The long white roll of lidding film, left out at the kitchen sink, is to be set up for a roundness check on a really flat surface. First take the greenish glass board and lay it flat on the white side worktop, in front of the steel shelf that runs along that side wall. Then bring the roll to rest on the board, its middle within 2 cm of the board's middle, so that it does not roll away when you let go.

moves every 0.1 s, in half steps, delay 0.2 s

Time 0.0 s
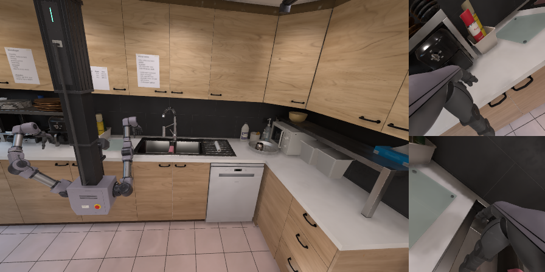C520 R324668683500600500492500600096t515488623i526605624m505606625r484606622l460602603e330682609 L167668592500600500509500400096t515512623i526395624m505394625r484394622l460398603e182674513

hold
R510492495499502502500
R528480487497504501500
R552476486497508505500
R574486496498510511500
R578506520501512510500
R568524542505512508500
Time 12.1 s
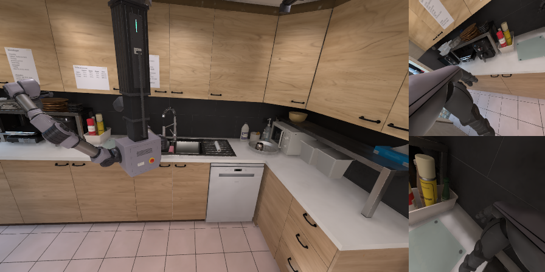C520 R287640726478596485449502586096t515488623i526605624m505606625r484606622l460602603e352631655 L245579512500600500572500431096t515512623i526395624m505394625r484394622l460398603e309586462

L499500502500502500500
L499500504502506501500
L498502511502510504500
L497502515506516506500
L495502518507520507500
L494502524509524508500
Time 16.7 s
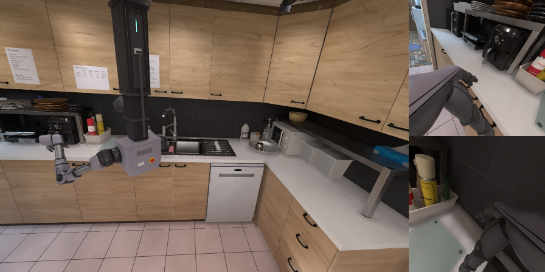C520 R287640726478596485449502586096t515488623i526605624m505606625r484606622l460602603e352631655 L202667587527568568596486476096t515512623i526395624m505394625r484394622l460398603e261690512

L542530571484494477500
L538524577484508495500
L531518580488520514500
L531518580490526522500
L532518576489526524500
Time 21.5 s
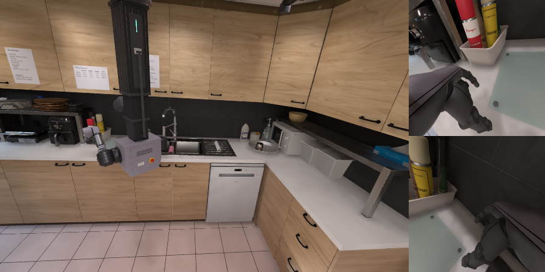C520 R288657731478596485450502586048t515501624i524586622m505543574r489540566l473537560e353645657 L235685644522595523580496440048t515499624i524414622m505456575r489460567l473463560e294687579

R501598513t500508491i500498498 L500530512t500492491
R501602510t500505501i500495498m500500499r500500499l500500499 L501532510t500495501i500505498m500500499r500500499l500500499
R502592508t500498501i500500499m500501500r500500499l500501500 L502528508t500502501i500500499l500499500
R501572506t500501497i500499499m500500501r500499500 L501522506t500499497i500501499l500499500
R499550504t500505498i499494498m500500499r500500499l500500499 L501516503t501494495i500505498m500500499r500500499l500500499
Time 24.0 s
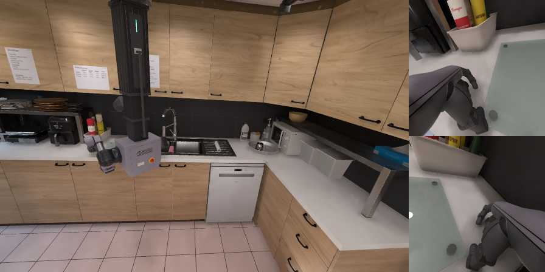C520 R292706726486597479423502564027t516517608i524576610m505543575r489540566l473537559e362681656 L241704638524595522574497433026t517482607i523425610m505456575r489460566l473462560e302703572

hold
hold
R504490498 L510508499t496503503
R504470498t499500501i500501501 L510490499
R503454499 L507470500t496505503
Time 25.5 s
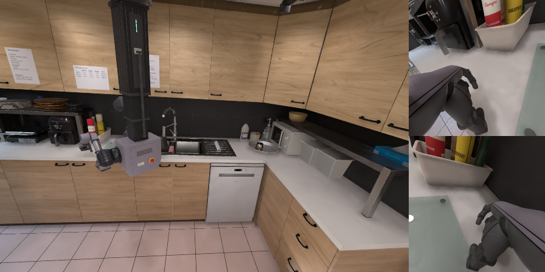C520 R278697719486597479424503565028t515517609i524576610m505543575r489540566l473537559e352670652 L226697631515596522589497455027t515483609i523425610m505456575r489460566l473462560e295698572

hold
hold
B493494500
B482483500
B471473500
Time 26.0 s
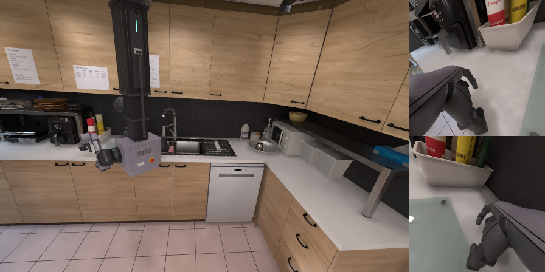C520 R277697719485597479424503565028t515517609i524576610m505543575r489540566l473537559e352670652 L225697630513597522590498456027t515483609i523425610m505456575r489460566l473462560e295698572

R509504501 B468469500
B471472501
B480481501
B491492500
hold
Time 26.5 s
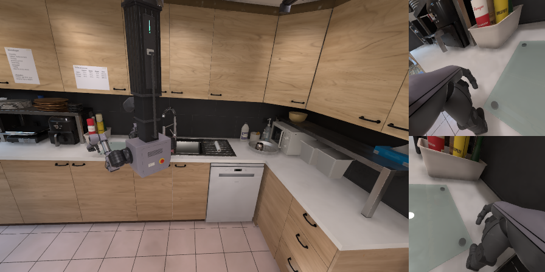C520 R298697718486597479424503565028t515517609i524576610m505543575r489540566l473537559e370669652 L246697630513597522590498456027t515483609i523425610m505456575r489460566l473462560e314698572

hold
hold
hold
hold
hold
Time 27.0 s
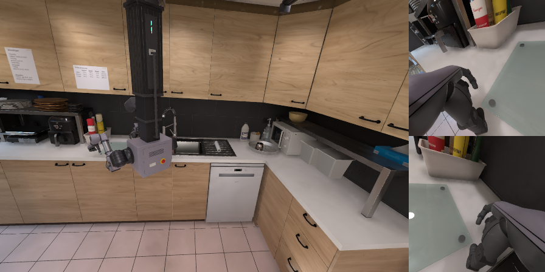C520 R299697718485597479424503565028t515517609i524576610m505543575r489540566l473537559e373669652 L247697630513597522590498456027t515483609i523425610m505456575r489460566l473462560e316698572

R501522498 L504522501
R503544495 L509544501
R503548495 L508548498
R499534497 L503534499
R497522501 L497522501500498500500
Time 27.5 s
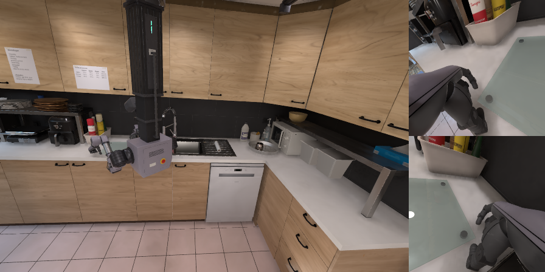C520 R299703718486597479424503565028t515517609i524576610m505543575r489540566l473537559e374673651 L248703630513597522590498456027t515483609i523425610m505456575r489460566l473462560e318700571

R499518502499500502500 L499516502
R502512501 L500512500
Rt500501500 Li500499500
Lt500499501
Ri500501500 Li500498501
R502510497 L503508499t500499501
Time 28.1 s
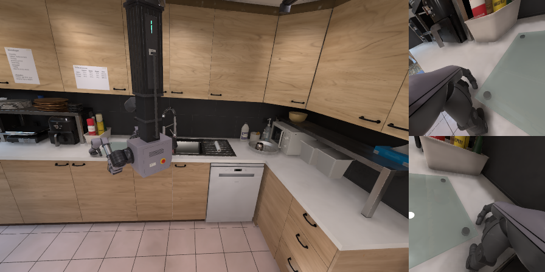C520 R299706718484597479424502565027t515517608i523575609m505543575r489540566l473537559e375675651 L248707630513597522590498457027t515483608i523426609m505456575r489460566l473462560e320703569

R498504489 L510504507i500498501
R491498480t500501501i500501501 L516498513
R488498478 L515498517t500500501i500498501
R489498481t500500501 L512500518
R492500487t500499500 L509500515
R493500488 L508498513t502500500
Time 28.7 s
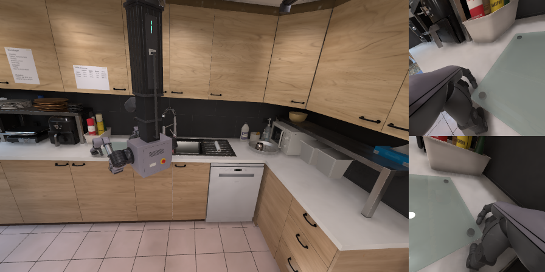C520 R297706715485597479424502565027t515518608i524576610m505543575r489540566l473537559e373676649 L250706632513597522590498457027t515482609i524424610m505456575r489460566l473462560e322702571

R493494488500498500500t502500500i500499500 L506494509i500501500
R495484490i500498500 L505484508t505500500
R494470491i499496500 L505470508t506499500i500503500
R493456493i499495499 L503454507
R491432496t502504500i500494499m500500499r500500499 L500432507t504496500i499506499m500500499r500500499l500500499
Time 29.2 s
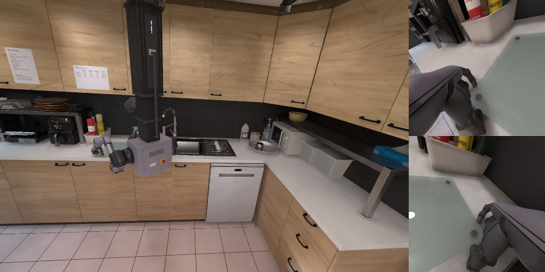C520 R297705713485597479424503566030t514516609i524579611m505543575r489540566l473537559e373677648 L251705634513597521590497457030t512484609i524422611m505456575r489460566l473462560e322701573

R491416496t502510498i499488497m500500497r500500497l500500498 L500416507t504490499i499511497m500500497r500500497l500500497
R492422495t503516496i499483494 L501422510t504484497i499516494
R494440494t503516496i499483494m500500497r500500497l500500497 L502440508t505482496i499516494m500500497r500500497l500500497
R493464493i499485495m500500497r500500497 L503464507t505483496m500500497r500500497
Rt504510498i499490498m500500497r500500497l500500498 L503482507t506485496m500500497r500500497l500500498
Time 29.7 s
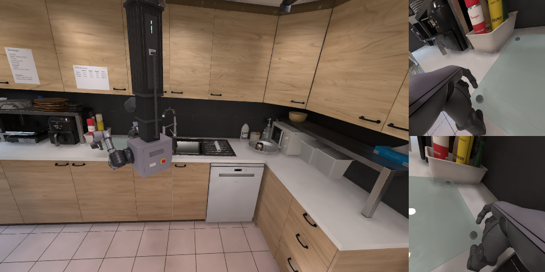C520 R297690713485597479425502566028t513517609i524577610m505543572r489540564l473537558e371669649 L251690634513597522590497457029t511484609i524423611m505456572r489460564l473462557e319693577

R493492493t504506499i499493499m500500497r500500497l500500498 Lt506488497i499511496m500500497r500500497l500500498
Rt504504499i500495499m500500497r500501497l500500498 Lt506490497i499509496m500500497r500499497l500499498
Rt504502499i500496499m500500497r500501497l500501498 Lt506494499i500506498m500500497r500499497l500499498
R493494493m500500497l500501498 Lt506496499i500504498m500500497l500499498 B497501498
Ri499496499m500501498r500501499 Lt506497499i500503499r500499499 B491503494
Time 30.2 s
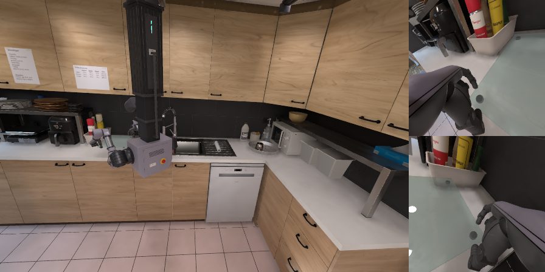C520 R297686713485597479425502566028t512518609i524577611m505544567r489540559l473537554e371667650 L251686634513597521590497457027t510482609i524424610m505456567r489460559l473462554e317691578

Rt504503500l500501499 Lt506498499i500503499r500499500l500499500 B484505490
Rr500501500 Li500503499m500500502r500500502l500500501 B477507485
Rl500501500 B471509481
Lt506497500i500504499 B465511477
Rt504507499i499492498m500500501r500500501 B459512474
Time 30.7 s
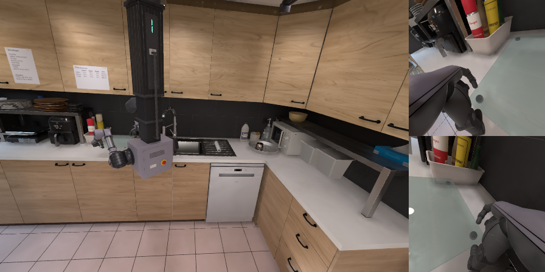C520 R305686711485597479426503567029t513517609i524578611m505544564r488542557l473539552e377667645 L257686632514597521589497454029t511483608i524423610m505456565r488458558l472461553e321691574

Rt505513497i499487496 B454514471
Rt505514496i499485495m500500499r500500499l500501499 Lt506496500m500500499r500500499 B451516468
Rt505512497i499486496r500501498 B446518465
Rt504508498i499489497m500500498 Li500505498r500499499 B442519463
Rt504505499i499492498l500500499 Ll500499499 B440519461
